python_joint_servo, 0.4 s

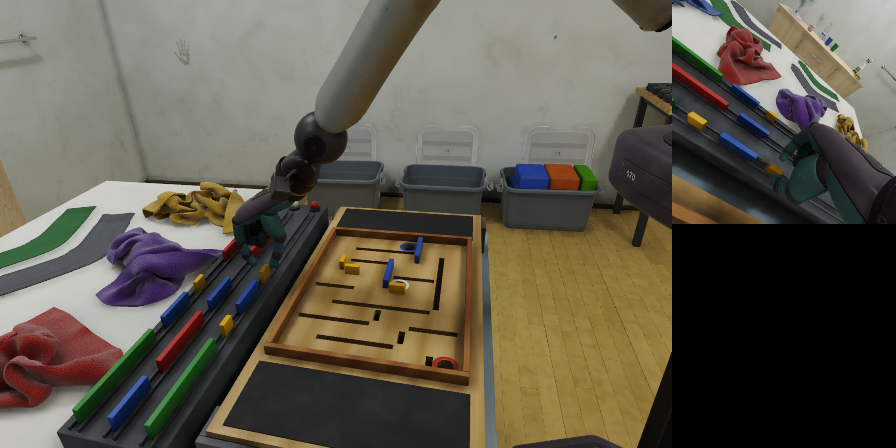R joints 22 59 0 87 -5 -3 5, 633 -214 89, 0 0 -100, 93 -37 0, 11, tips 15 28 124, 15 65 125, 6 44 74, -10 40 66, -22 39 59. Torso joints 770. Base. Camera 561 451 481, -7 -89 -45, -99 11 -6
arm.servo_j([0.381, 1.029, -0.002, 1.515, -0.081, -0.046, 0.081])
arm.gripper.move(0.011)
arm.move_thumb(0.015, 0.028, 0.124)
arm.move_index(0.015, 0.065, 0.125)
arm.move_middle(0.006, 0.044, 0.074)
arm.move_ring(-0.010, 0.040, 0.066)
arm.move_little(-0.022, 0.039, 0.059)
torso.move(0.770)
base.move(0.000, 0.000, 0.000)

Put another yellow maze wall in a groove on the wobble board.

arm.servo_j([0.386, 1.065, 0.004, 1.501, -0.088, -0.068, 0.076])
arm.gripper.move(0.003)
arm.move_thumb(0.015, 0.033, 0.124)
arm.move_index(0.015, 0.058, 0.125)
